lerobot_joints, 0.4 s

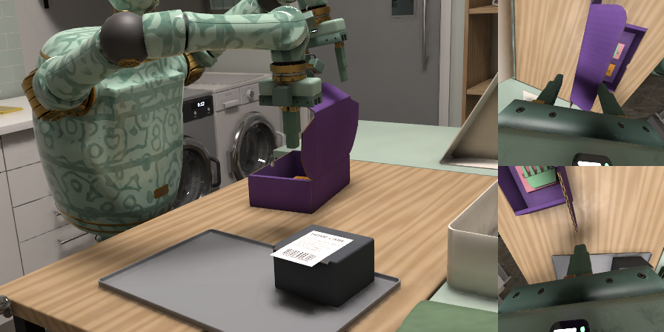R joints 124 21 -111 73 -96 102 -73, 581 -126 180, 0 2 -100, 100 -2 0, 0. L joints 136 18 -110 78 -96 102 -69, 566 98 269, 17 0 -98, -98 1 -17, 66. Torso joints 266. Base. Camera 1077 -1191 459, -47 84 -26, 88 47 -6
{"right_j1.pos": 124.4, "right_j2.pos": 20.6, "right_j3.pos": -110.5, "right_j4.pos": 73.0, "right_j5.pos": -96.5, "right_j6.pos": 102.5, "right_j7.pos": -73.3, "right_grip.pos": 0, "left_j1.pos": 136.4, "left_j2.pos": 18.3, "left_j3.pos": -110.2, "left_j4.pos": 77.6, "left_j5.pos": -95.6, "left_j6.pos": 102.4, "left_j7.pos": -68.6, "left_grip.pos": 60, "t1.pos": 265.7, "forward.pos": 0.0, "left.pos": 0.0, "turn_left.pos": 0.0}

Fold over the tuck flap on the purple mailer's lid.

{"right_j1.pos": 124.4, "right_j2.pos": 20.5, "right_j3.pos": -110.5, "right_j4.pos": 72.9, "right_j5.pos": -96.5, "right_j6.pos": 102.5, "right_j7.pos": -73.4, "right_grip.pos": 0, "left_j1.pos": 132.6, "left_j2.pos": 20.8, "left_j3.pos": -111.4, "left_j4.pos": 85.8, "left_j5.pos": -97.2, "left_j6.pos": 95.0, "left_j7.pos": -60.1, "left_grip.pos": 60, "t1.pos": 265.6, "forward.pos": 0.1, "left.pos": -0.1, "turn_left.pos": 0.0}
